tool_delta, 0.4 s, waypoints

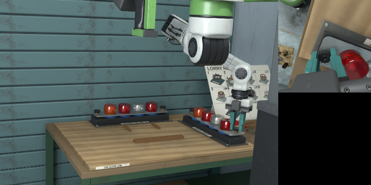R 413 429 1511, 0 100 0, -83 0 55, 26. Base. Camera 511, 1 20 98, 100 -5 0

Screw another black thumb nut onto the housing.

R500500500500500569489 B500500500
